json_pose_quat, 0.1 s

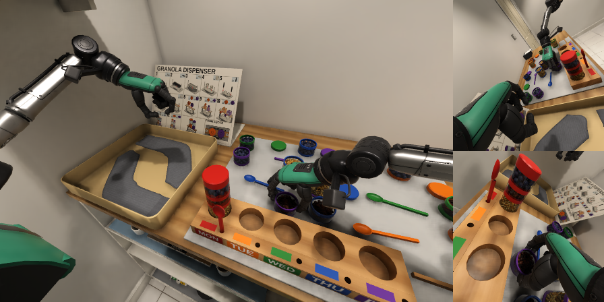R 454 18 42, -1 1 -100, 30 95 0, 51, tips 15 13 124, 24 79 125, 6 78 125, -10 40 66, -21 39 59. L 493 390 211, 8 -23 -97, -35 90 -24, 10, tips 18 -29 106, 18 -65 108, 6 -43 74, -10 -40 66, -21 -39 60. Base. Head 23 31. Camera 142 35 439, 71 33 -62, 39 -92 -5
{"right": {"position": [0.454, 0.018, 0.042], "rotation": [0.005, -0.151, -0.989, -0.002], "gripper": 0.051, "thumb": [0.015, 0.013, 0.124], "index": [0.024, 0.079, 0.125], "middle": [0.006, 0.078, 0.125], "ring": [-0.010, 0.040, 0.066], "little": [-0.021, 0.039, 0.059]}, "left": {"position": [0.493, 0.390, 0.211], "rotation": [0.021, -0.183, 0.976, -0.120], "gripper": 0.010, "thumb": [0.018, -0.029, 0.106], "index": [0.018, -0.065, 0.108], "middle": [0.006, -0.043, 0.074], "ring": [-0.010, -0.040, 0.066], "little": [-0.021, -0.039, 0.060]}, "base": [0.000, 0.000, 0.000], "head": [0.399, 0.544]}

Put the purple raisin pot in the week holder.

{"right": {"position": [0.456, 0.017, 0.060], "gripper": 0.034, "thumb": [0.021, 0.065, 0.104], "index": [0.022, 0.053, 0.119], "middle": [0.006, 0.054, 0.117], "ring": [-0.010, 0.040, 0.063], "little": [-0.020, 0.039, 0.056]}}
